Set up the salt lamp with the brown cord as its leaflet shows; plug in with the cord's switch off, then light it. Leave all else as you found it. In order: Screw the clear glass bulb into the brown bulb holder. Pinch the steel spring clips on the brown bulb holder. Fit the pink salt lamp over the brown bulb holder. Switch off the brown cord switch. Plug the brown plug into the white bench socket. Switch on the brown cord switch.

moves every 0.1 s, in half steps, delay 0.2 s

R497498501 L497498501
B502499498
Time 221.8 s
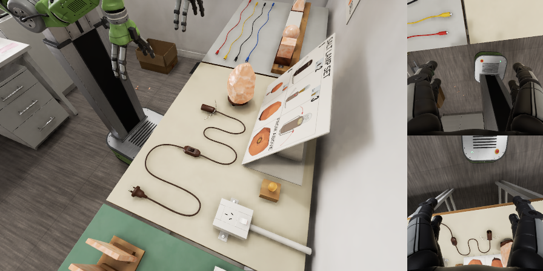C555 R435603402500600500551500586126t518426647i518574647m482574647r482426647e364564418 L483596469500600500449500414126t518574647i518426647m482426647r482574647e417560501

B509495494
B517491488
B526486483
B534482477
B541477472
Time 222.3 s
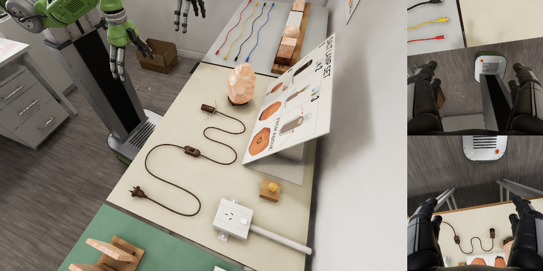C555 R436602397500600499553500585126t518426647i518574647m482574647r482426647e365563415 L485596463500600499447500415126t518574647i518426647m482426647r482574647e420560496

B546474467
R499502496 B551471464
B554469462
B556468461
B557468460
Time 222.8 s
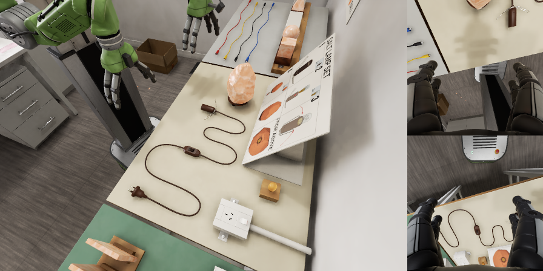C555 R440603364500600500563500578126t518426647i518574647m482574647r482426647e371563393 L497596424500600500438500422126t518574647i518426647m482426647r482574647e435560468

B557468460
B556468461
B553470464
B548473467
B542477470
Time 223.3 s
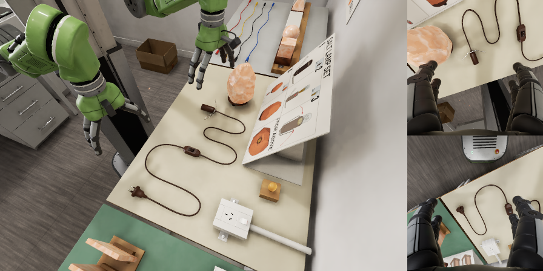C555 R440603323500600500573500568126t518426647i518574647m482574647r482426647e376563362 L505596374500600500427500432126t518574647i518426647m482426647r482574647e450560427

B535481475
B528485480
B520489486
B512493492
hold
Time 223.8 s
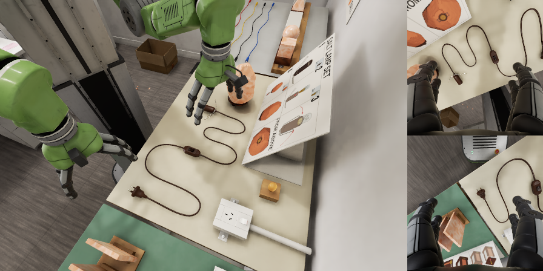C555 R436603297500600500580500561126t518426647i518574647m482574647r482426647e376563341 L505596342500600500421500439126t518574647i518426647m482426647r482574647e456560398

hold
hold
hold
hold
hold
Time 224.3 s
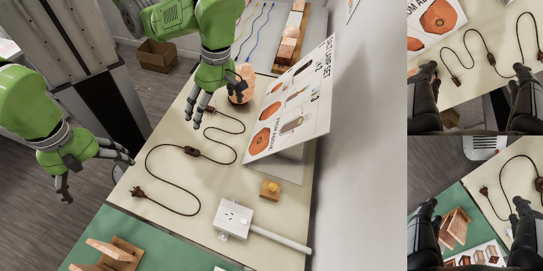C555 R436602296500600500580500560126t518426647i518574647m482574647r482426647e376563338 L505596340500600500420500440126t518574647i518426647m482426647r482574647e457560394

hold
hold
hold
hold
R503498499500484500500t500504500i500496500m500496500r500504500 L500502494500484500500t500495500i500505500m500505500r500495500
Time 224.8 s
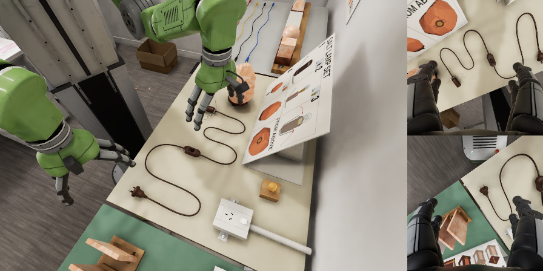C555 R436603295500600500580500560126t518426647i518574647m482574647r482426647e376563338 L505596339500600500420500440126t518574647i518426647m482426647r482574647e457560393

R508498494500466500500t500510500i500490500m500490500r500510500e511500491 L501506484500466500500t500490500i500510500m500510500r500490500
R514498490502450501500t500512500i500489500m500489500r500511500e517502487 L504508476500450500500t500488500i500512500m500512500r500488500e508508490
R517498487502438501500t500510500i500489500m500489500r500511500 L504510470500438500500t500490500i500511500m500511500r500489500
R517496487502432501500t500507500i500489500m500489500r500511500e520494485 L504510468500432500500t500493500i500511500m500511500r500489500e509504486
R516496490501430498500t500505500i500489500m500489500r500511500 L506512470500432500500t500495500i500511500m500511500r500489500
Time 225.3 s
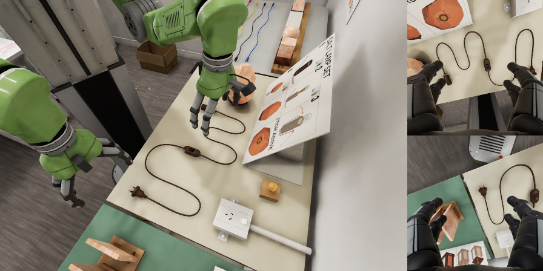C555 R438602294499600501560500580109t518438647i518563647m482563647r482437647e378564336 L506598335500600500440500420109t518562647i518438647m482438647r482562647e459561391

R515496492501430498500t500505500i500489500m500489500r500511500e516500489 L505510472498432499500t500495500i500511500m500511500r500489500e509504486
R513498492502432501500t500506500i500489500m500489500r500511500e517498487 L505510472499432497500t500494500i500511500m500511500r500489500
R513498492503432499500t500507500i500489500m500489500r500511500e517498487 L505510472501430498500t500493500i500511500m500511500r500489500e508508488
R513498492501430498500t500508500i500489500m500489500r500511500 L507510471500430500500t500492500i500511500m500511500r500489500
R513498492501430498500t500509500i500489500m500489500r500511500e514496490 L509510471498430499500t500491500i500512500m500512500r500488500e511504485
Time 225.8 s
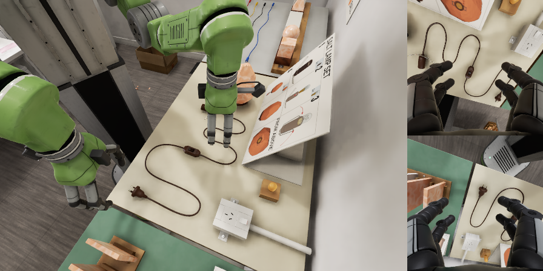C555 R443602291498600502499498600083t518447647i518546647m482546647r482454647e383562332 L508601327500600501500501400082t518552647i518454647m482454647r482546647e462562385

R513498494503432499500t500509500i500488500m500488500r500512500 L509512473498432499500t500491500i500512500m500512500r500488500e513506479
R512498496503432499500t500509500i500488500m500488500r500512500 L508512475498432499500t500491500i500505500m500505500r500495500e513504479
R509500497501430498500t500510500i500494500m500494500r500506500 L510510476498430499500t500490500i500506500m500506500r500494500e514508477
R509500497501430498500t500512499i500495499m500495499r500505499 L512510477500430500500t500488500
R509500497503432499500t500505499 L510510476500432500500t500494498i500512497m500512497r500488497
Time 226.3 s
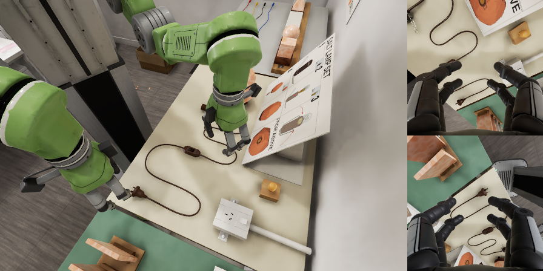C555 R447602288498600503439496579052t518461647i518529647m482529647r482471647e387559330 L510605319500600500560500420054t518538647i518468647m482468647r482532647e466563379

R511498497503432497500t500506499i500487497m500487497r500513497 L512510477499432497500t500498500i500501500m500501500r500499500
R509502499503430497500t500502500i500499500m500499500r500501500 L513512479499430497500t500497499i500503499m500503499r500497499
R509500499503430497500t500504501 L513510479500430500500t500498501i500496501m500496501r500504501
R508500501503432497500 L513510479500432500500
R506502502503432497500t500502500 L515510480498432499500
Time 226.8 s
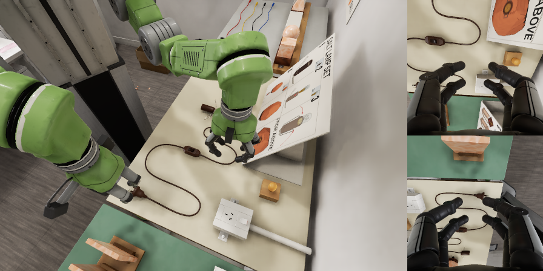C555 R450603287497600504403496525034t518472646i518522646m482522646r482478646e389556328 L514608313500600500596500473038t518529646i518475646m482475646r482525646e470567373

R506502502503432497500 L514510482498430499500
R505502504503432497500i500501500m500501500 L516510482498430499500
R505504504503436497500r500499500 L516510482501432498500
R503502503503450499500 L518510483501432498500
R501500503501464498500 L518512485498432499500
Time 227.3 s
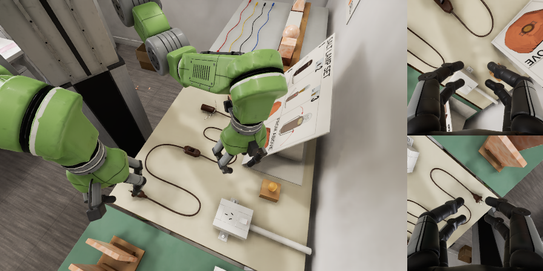C555 R452603288496600505407499463036t518474647i518526646m482526646r482475646e391555327 L519611307500600500593500536040t518528647i518473646m482473646r482527647e475571367

R499500502501482498500 L520510485498432499500
L519510487498430499500
R497498501500500500500 L520510485498430499500
L521510488500432500500
L521510488500432500500
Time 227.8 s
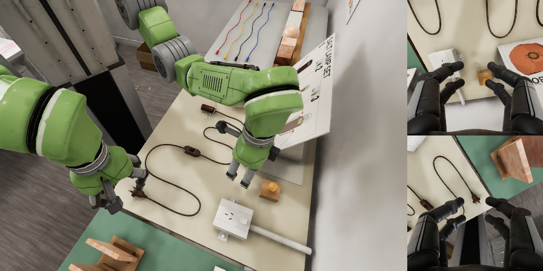C555 R452604288496600506418500443036t518474647i518526646m482526646r482474646e392555327 L524615302500600500552500585040t518528647i518473647m482473646r482527647e479574362

L523510489499430497500
L523510489499430497500
L523510489498432499500
L522510490498432499500
L526510492498430499500
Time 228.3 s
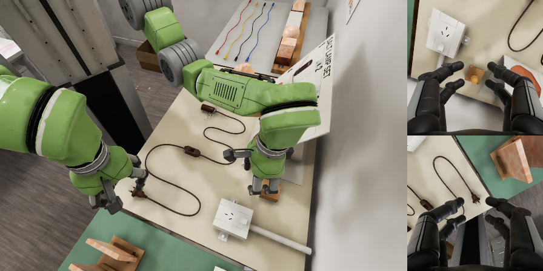C555 R452604288496600505418500443036t518474647i518526646m482526646r482474646e392555327 L531618299500600500491500600040t518528647i518473647m482473646r482527647e484574358

L526510492500430500500
L525510494500432500500
L525508494499434497500
L525508495499436497500
L520506496498448499500
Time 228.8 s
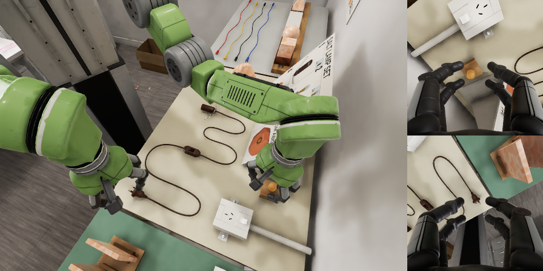C555 R452604288496600505418500443036t518474647i518526646m482526646r482474646e392555327 L538622296500600501433499574040t518528647i518473647m482473646r482527647e489571355

Re508534494 L513504498498464499500e508492496
L506500500498482499500e504490499
L499500502500494500500
L497498501
hold
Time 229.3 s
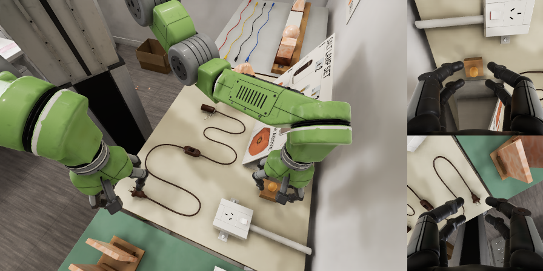C555 R452603288496600505418500443036t518474647i518526646m482526646r482474646e392559327 L543623295500600500412500547040t518528647i518473647m482473646r482527647e492568353

hold
hold
hold
R497498503 L495496503
hold
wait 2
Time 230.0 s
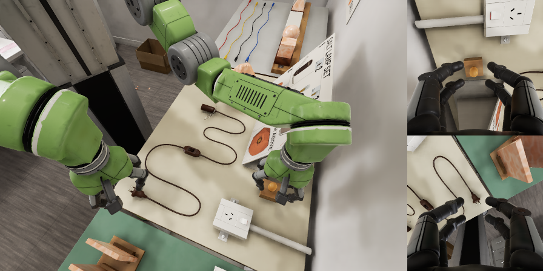C555 R452604288496600506418500443036t518474647i518526646m482526646r482474646e392559327 L542623295500600500412500547040t518528647i518473647m482473646r482527647e492568353

L502518501
L506538502
L505544504
L501538503
L499532502
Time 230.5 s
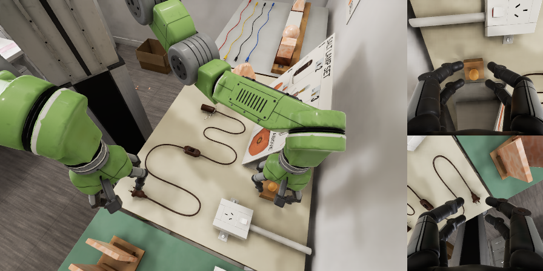C555 R452603288496600505418500443036t518474647i518526646m482526646r482474646e392559327 L543628295500600500412500547040t518528647i518473647m482473647r482528647e492568353

L497526501
L497512501
hold
hold
Lm500509500r500491500
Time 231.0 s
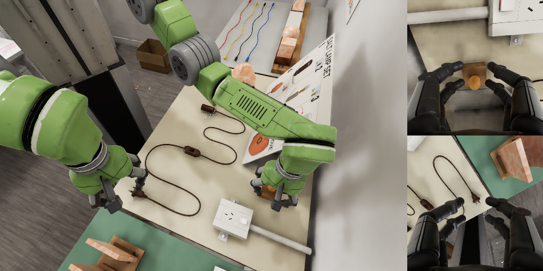C555 R452603288496600505418500443036t518474647i518526646m482526646r482474646e392559327 L543636295500600500412500547040t518528647i518473647m482473647r482527647e492568353

Lm500514497r500486497
Lm500515496r500485496
Lm500515495r500485495
Lm500514494r500486494
Lm500514494r500486494
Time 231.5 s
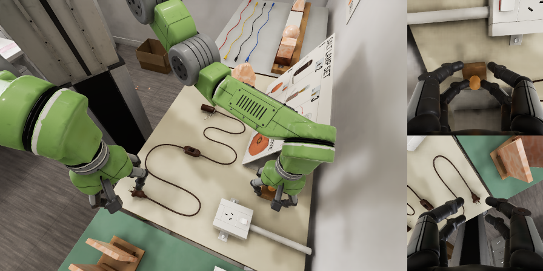C555 R452603288496600506418500443036t518474647i518526646m482526646r482474646e392559327 L543635295500600500412500547040t518528647i518473647m482483645r482517645e492568353

hold
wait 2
R501504498 L497482501
R502508494 L497462501
R504512493 L497440501499502497500
R507516492 L491430503497506495500
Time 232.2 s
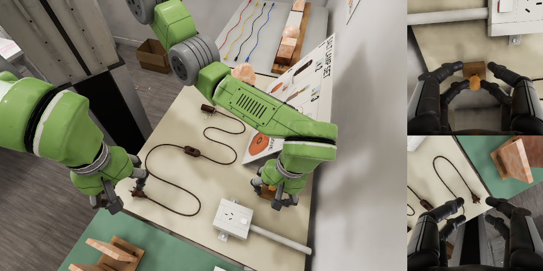C555 R453604288496600506418500443036t518474647i518526646m482526646r482474646e392559327 L543633295500600500412500547040t518528647i518473647m482484644r482516644e492568353

R508518490 L468436508490524484500
R510522489 L441452514484542472500
R511524487 L426466520482550465500
R513526485 L424472519483554461500
R514530482 L426478520485554457500
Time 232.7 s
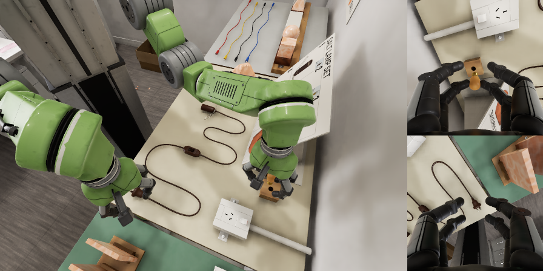C555 R456610285495600506418500443036t518474647i518526646m482526646r482474646e395561325 L536618296514598489425518564040t518528647i518472647m482484644r482516644e483576360

R517532480 L427480518485552455500
R517532480 L427480516488550454500
R516530482 L427480518491548451500
R516530484 L427480518494546448500
R516530484 L427480518495544444500
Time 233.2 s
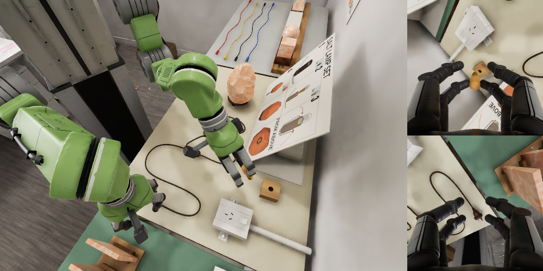C555 R460618279495600506418500443036t518474647i518526646m482526646r482474646e400565321 L517612300541584463476549584040t518528647i518472647m482484644r482516644e460590383

R516528484 L427480518498540442500
R513526485 L427480518498538441500
R511522487 L427480516502534437500
R509520490 L427482516502530435500
R509514492 L428482514502528435500
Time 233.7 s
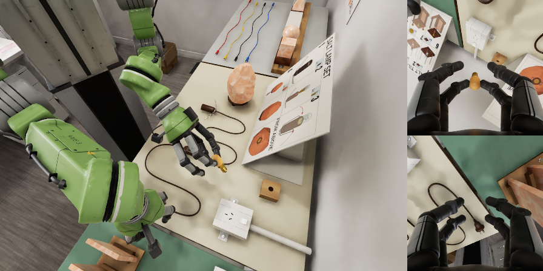C555 R464626275495600506418500443036t518474647i518526646m482526646r482474646e405567317 L498606305560556443534546582040t518528647i518472647m482484644r482516644e449593411

R506512494 L432482514503526438500
R504510495 L446484512502520448500
R502506494 L460490508502514463500
R501502498 L478494503500508481500
hold
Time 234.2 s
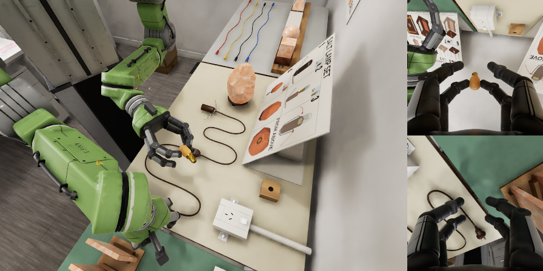C555 R467630273496600506418500443036t518474647i518526646m482526646r482474646e407568315 L483600308568524431567516572040t518528647i518472647m482484644r482516644e458590425

L497500501
hold
R497500501
hold
L497500501
hold
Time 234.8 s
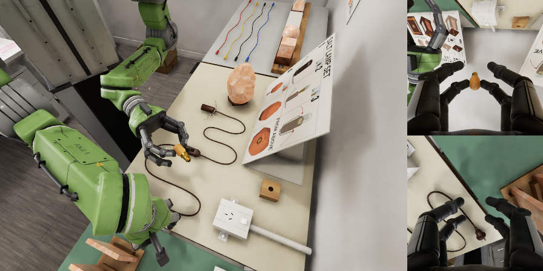C555 R467630272496600506418500443036t518474647i518526646m482526646r482474646e407568315 L481600308568520429570513571040t518528647i518472647m482484644r482516644e459590426

L499500502
L499500502
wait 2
B498502503
B493507513
B484514528
B476520542
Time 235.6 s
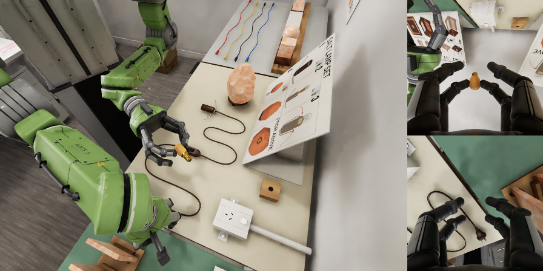C555 R468631273496600506418500443036t518474647i518526646m482526646r482474646e407568315 L482600309568521430569513571040t518528647i518472647m482484644r482516644e459589427

B468526554
B463530563
B458533570
B457535574
B457535574
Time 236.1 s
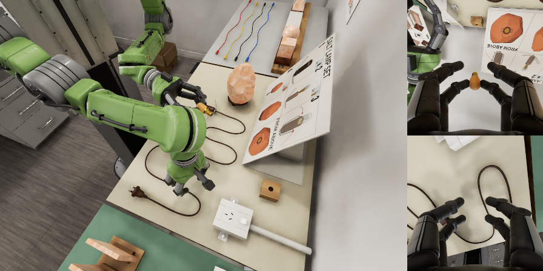C555 R487630309495600505430500429036t518474647i518526646m482526646r482474646e419568335 L495600346580520444555513583040t518528647i518472647m482484644r482516644e452589454

B459533570
B462530564
B467526556
B474521544
B482515531
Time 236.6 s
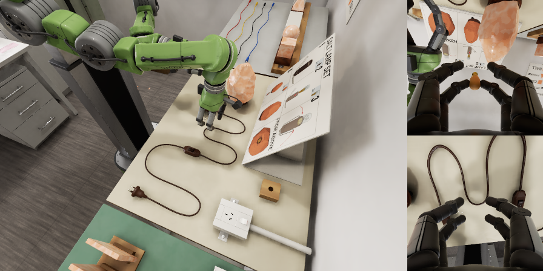C555 R503630362494600503451499413036t518474647i518526646m482526646r482474646e431568370 L501600400592520466532513594040t518528647i518472647m482484644r482516644e431589494

B491508516
hold
hold
hold
hold
